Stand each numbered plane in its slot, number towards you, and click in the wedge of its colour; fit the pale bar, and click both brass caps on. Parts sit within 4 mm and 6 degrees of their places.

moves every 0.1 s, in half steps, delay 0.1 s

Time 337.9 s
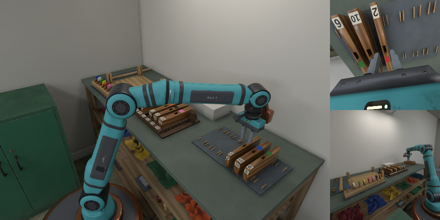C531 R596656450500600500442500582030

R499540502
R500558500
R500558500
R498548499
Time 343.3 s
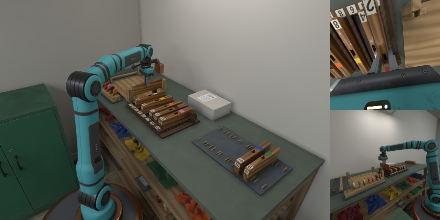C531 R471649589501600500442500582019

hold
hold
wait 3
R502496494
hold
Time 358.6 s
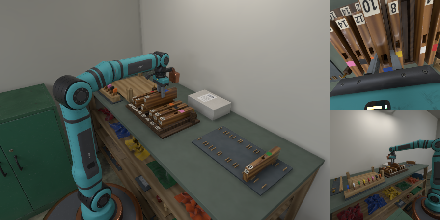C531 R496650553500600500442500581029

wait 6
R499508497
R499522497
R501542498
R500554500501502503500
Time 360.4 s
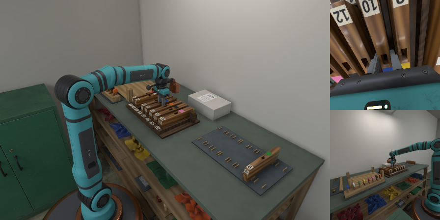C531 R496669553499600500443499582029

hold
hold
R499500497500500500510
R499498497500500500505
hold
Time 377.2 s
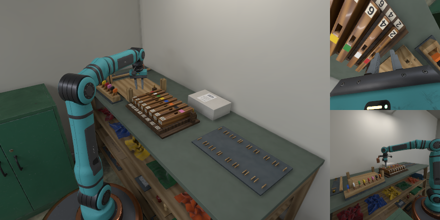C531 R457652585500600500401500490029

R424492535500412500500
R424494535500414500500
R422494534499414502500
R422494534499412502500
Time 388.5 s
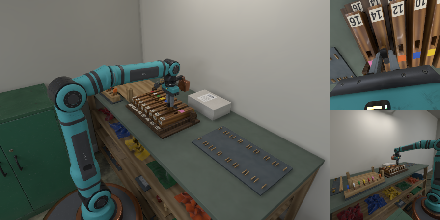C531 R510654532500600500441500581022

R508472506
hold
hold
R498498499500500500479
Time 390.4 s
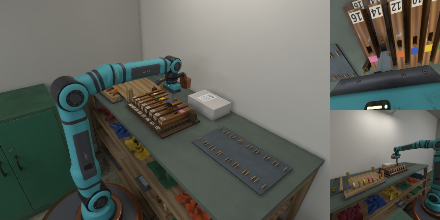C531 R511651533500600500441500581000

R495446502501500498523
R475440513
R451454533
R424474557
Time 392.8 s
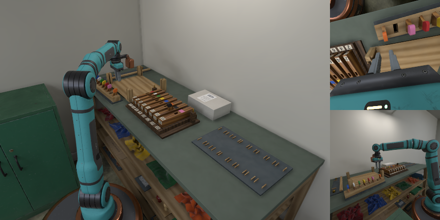C531 R417646608501600500439500579023

R393514583
R396518582
R402522576
R424524557
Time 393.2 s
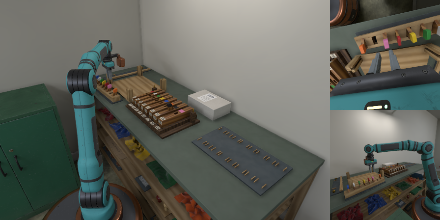C531 R398649623500600500438500579023

R449524537
R476516516
R490506504502500501500
hold
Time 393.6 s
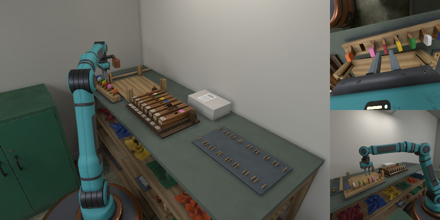C531 R390653630500600500438500579023

hold
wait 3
R502496496
hold
hold
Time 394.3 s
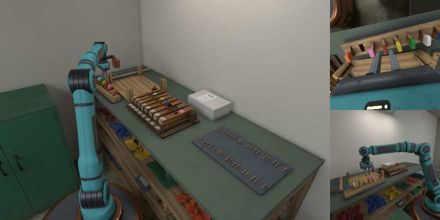C531 R390653630500600500438500579023

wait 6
R501518498
R502540496
R502556496
R501554498
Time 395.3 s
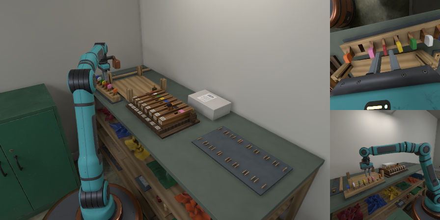C531 R390656630500600500438500579023

R499546497
R499540497
R499530497
R499520497
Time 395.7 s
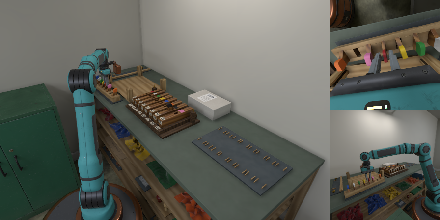C531 R390666630500600500438500579023

R499510497
hold
hold
R501496498500500500477
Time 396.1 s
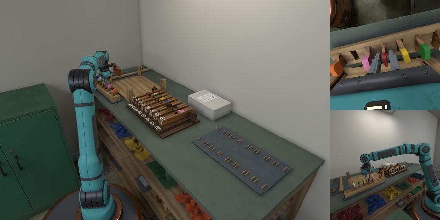C531 R390669630500600500438500579023

hold
hold
hold
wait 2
R499480497
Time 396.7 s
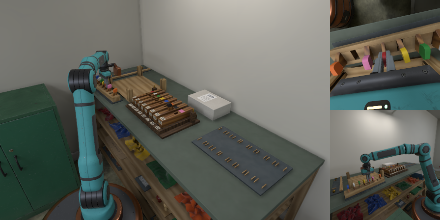C531 R390669630500600500438500579009

R499460497
R499424497
R502396494500496500500
R516380487500480500500
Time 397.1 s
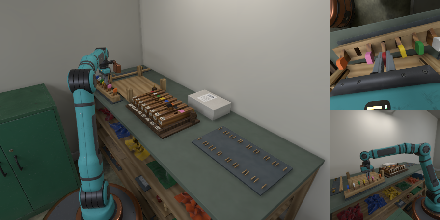C531 R390661630500600500438500579009

R534382477500462500500
R553404468500440500500
R565426460500426500500
R573452457500418500500
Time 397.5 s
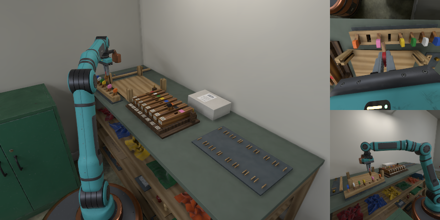C531 R397642626500600500420500561009

R575468456500416500500
R577480457500414500500
R575486456500414500500
R575492456501414498500
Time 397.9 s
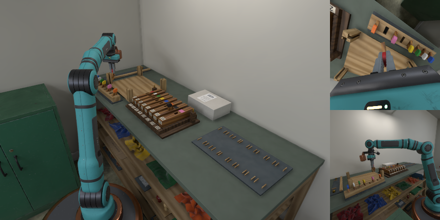C531 R410637619499600500401499513009

R575496456501416498500
R575496456501416498500
R575500456500414500500
R575500456500414500500
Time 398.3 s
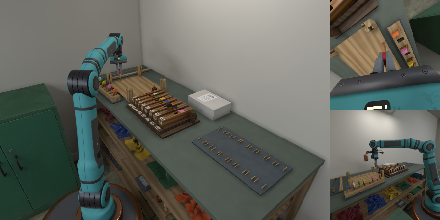C531 R422636613500600500405500468009

R575502456500414500500
R575500456498414499500
R575500456498414499500
R575500456501414498500
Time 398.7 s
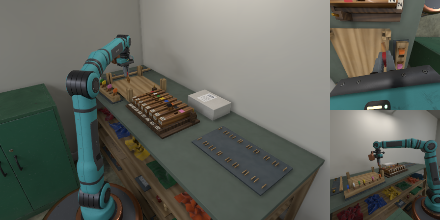C531 R437637604500600500440500420009

R574502458501416498500
R575504456501414498500
R574506458498414499500
R577508457498414499500
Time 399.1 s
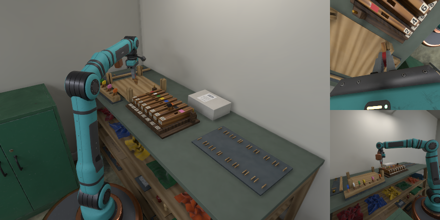C531 R450638597500600500488500401009

R574510458498416499500
R572514459500418500500
R565518460500424500500
R550524469501442498500
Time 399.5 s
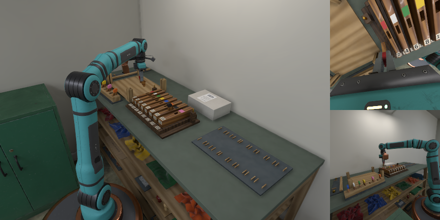C531 R464640590500600500538500408009

R533524479501462498500
R515514489
hold
hold
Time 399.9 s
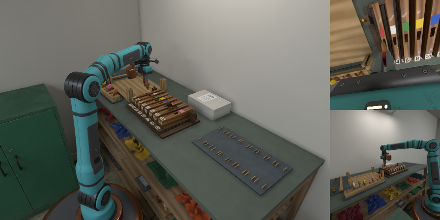C531 R469645587500600500558500418009

hold
R499498497500500500500
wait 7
R497514497
R496532494499498502500
R496548494
R498550495
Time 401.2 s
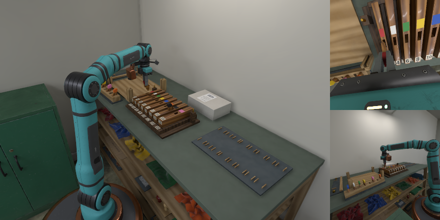C531 R469647587500600500558500419009

R499546497
R499540497
R499530497
R499520497
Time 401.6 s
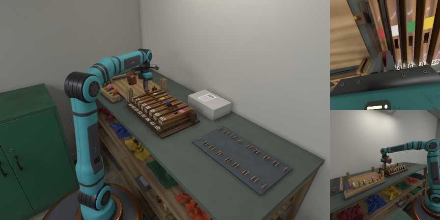C531 R469656587499600500559500419009

R499510497
hold
hold
R499500497500500500510
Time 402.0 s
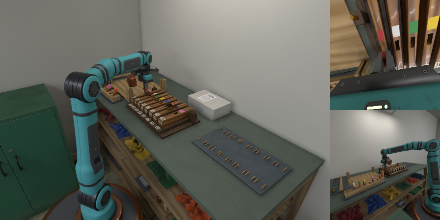C531 R469659587500600500559500419009

R499500497500500500507
hold
hold
R501492498
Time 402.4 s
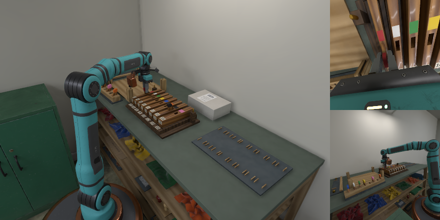C531 R469659587500600500559500419016

R503478499
R506460502
R509448504
R514448508
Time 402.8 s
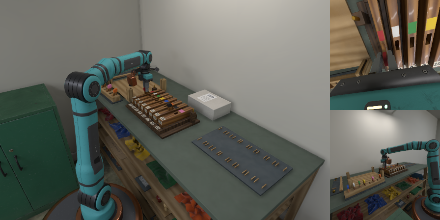C531 R469656587500600500559500419016

R512464507
hold
R501494498
R500496496501500498485
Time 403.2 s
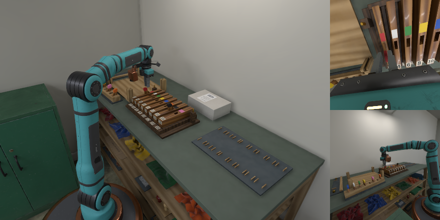C531 R471650589499600500559500419016

hold
R499498497
hold
hold
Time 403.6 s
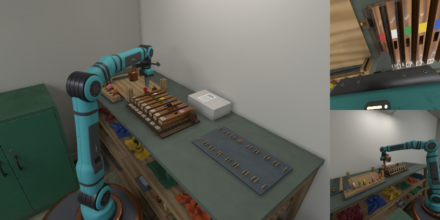C531 R471650588500600500559500419000

R499506497
R499516497
R499524497
R499524497
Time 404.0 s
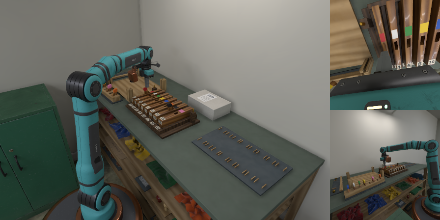C531 R471651589500600500559500419000

R499526497
R499530497
R499532497
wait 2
R499516497
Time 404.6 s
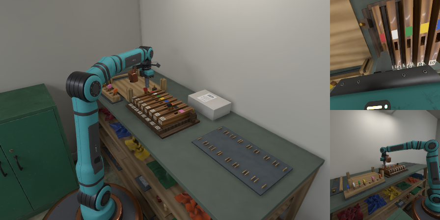C531 R471651589500600501559500419000

R497498497
R496472498
R489446500500500500526
R466432514500498500500
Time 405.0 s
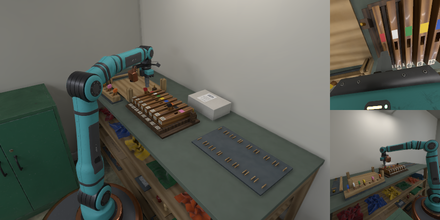C531 R471650589500600500559500419000

R437442532500496500500
R409464550500494500500
R392478559500494500500
R387486561502492501500
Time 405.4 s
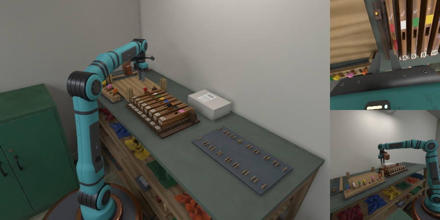C531 R460641595500600499560500420026

R385492560502492501500
R386496562502492501500
R385500562500492500500
R386504564500492500500
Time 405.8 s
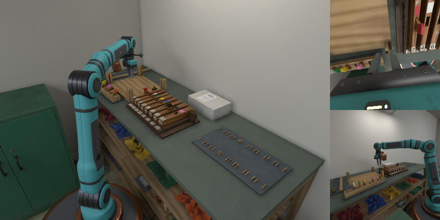C531 R440640606500600500564500423026

R385504562502492501500
R386506562502492501500
R386506562501492503500
R386510562499492502500
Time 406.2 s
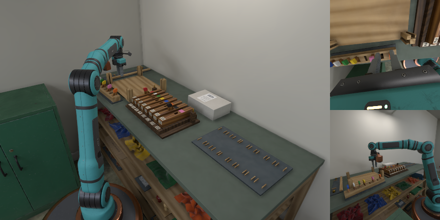C531 R420641618501600500568499426026

R386512562499492502500
R387516561502492501500
R388520559502492501500
R393530557502494501500
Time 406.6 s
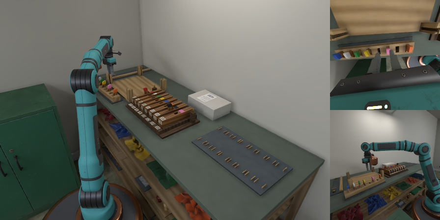C531 R400644629500600500571499430026

R401538554500494500500
R429542539
R458538521
R482524506501498503500
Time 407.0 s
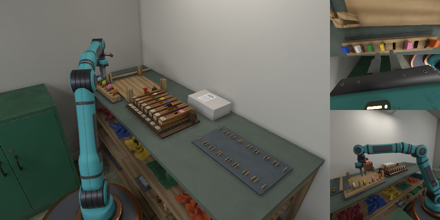C531 R384651639501600499573499432026

hold
hold
hold
hold
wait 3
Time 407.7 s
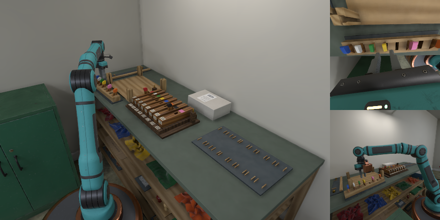C531 R383653639500600500574500433026

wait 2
R501518498
R501540498
R501554498
R499554497
R499546497
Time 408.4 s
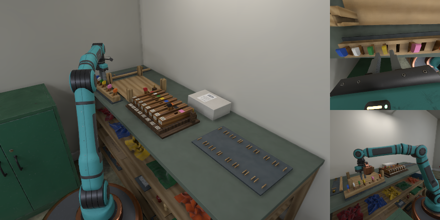C531 R383659639500600500574500432026

R499540497
R501530498
R502522496
hold
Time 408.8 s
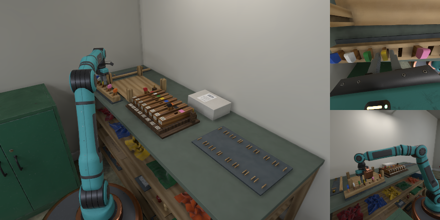C531 R383667639500600500574500433026

hold
R499498497
R499498497501500498474
hold
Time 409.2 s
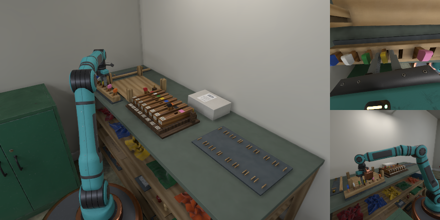C531 R383669639500600500574500432026

R499496497
hold
hold
hold
R499480497
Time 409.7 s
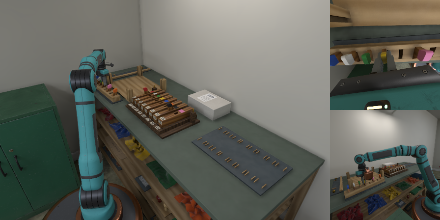C531 R383669639500600500574500433012

R499458497
R499424497
R502402494500504500500
R521398481500520500500
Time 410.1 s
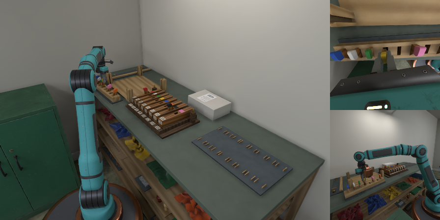C531 R383661639500600500574500432012

R543406466500540500500
R567426446500562500500
R582442435500576500500
R592460428500584500500
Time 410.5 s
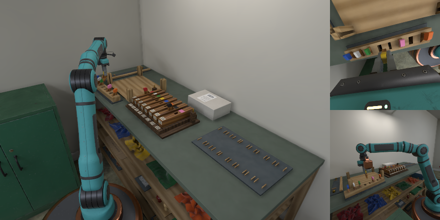C531 R391646633500600500554500416012

R594472427500586500500
R592478426500586500500
R592482426501588498500
R592482426501588498500
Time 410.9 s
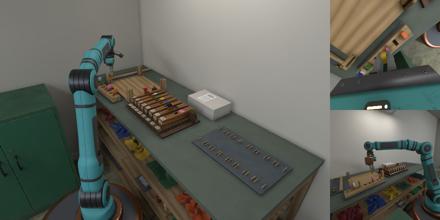C531 R407641621499600500504500400012

R594482427501588498500
R594482427500586500500
R594482427500586500500
R592482426500586500500
